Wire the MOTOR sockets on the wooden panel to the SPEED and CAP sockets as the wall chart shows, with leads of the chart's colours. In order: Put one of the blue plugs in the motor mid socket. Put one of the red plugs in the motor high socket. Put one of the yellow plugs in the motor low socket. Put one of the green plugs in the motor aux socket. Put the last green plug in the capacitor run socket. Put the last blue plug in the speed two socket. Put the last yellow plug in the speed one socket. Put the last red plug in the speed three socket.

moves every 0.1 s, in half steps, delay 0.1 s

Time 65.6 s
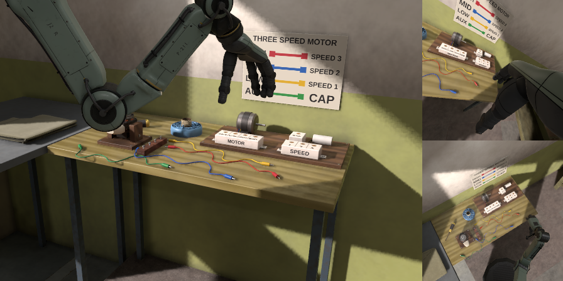C519 R520555513500600500574500567115t519487648i527625649m505626650r484626645e439558483

hold
B500500497
B500500489
B500500478
R501500498 B500500468
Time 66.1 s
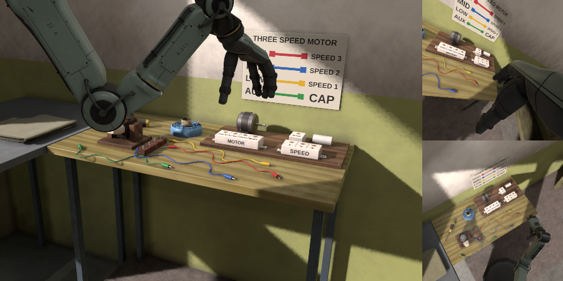C519 R521555510500600500576500565115t519487648i527625649m505626650r484626645e439558482

B500500459
R500500497 B500500451
R500500497 B500500445
B500500441
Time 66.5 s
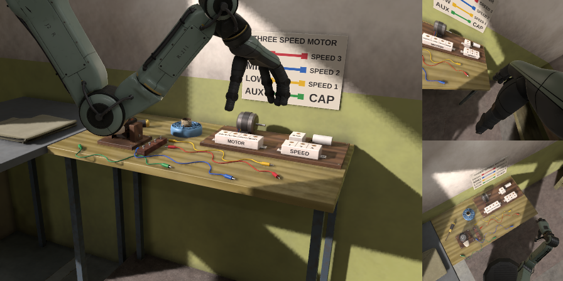C519 R526556491500600500584500555115t519487648i527625649m505626650r484626645e441558475

B500500438
B500500437
B500500438
B500500442
